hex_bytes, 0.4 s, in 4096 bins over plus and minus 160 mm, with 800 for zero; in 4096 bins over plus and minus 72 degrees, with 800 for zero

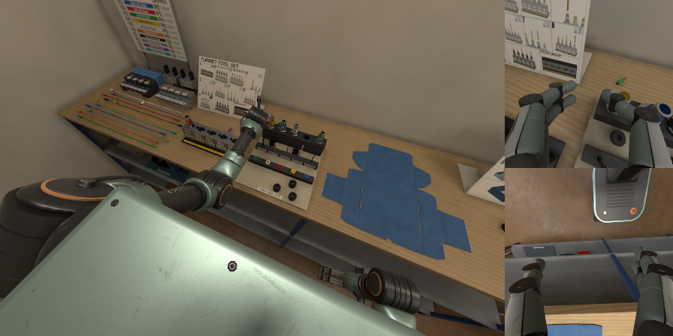R 307 690 -18, 0 100 1, -91 0 42, 126, tips 0 -75 146, 12 74 147, -12 74 147. L 38 566 696, 9 59 81, 99 1 -12, 37, tips 0 27 146, 12 -26 147, -12 -27 147. Base. Head 24 57. Camera 737, 0 84 55, 100 0 0

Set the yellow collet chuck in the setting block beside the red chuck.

8007FB8027FD80180000080080080080080080080080080081DAAB83E7FD80E7F7B63800800800800800800800800800800800800800800
